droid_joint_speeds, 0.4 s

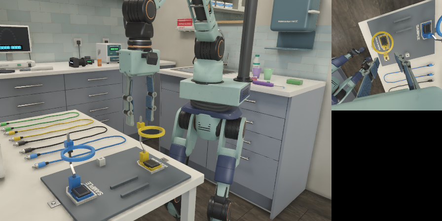R joints 2 34 2 90 -1 56 110, 570 0 142, 0 1 -100, 95 -33 0, 55. Torso joints 393. Camera 1163 403 367, -84 -46 -28, -48 88 2

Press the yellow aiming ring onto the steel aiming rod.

[0.07, -0.43, 0.08, 0.18, -0.02, 0.25, 0.02, 0.60, 0.000]
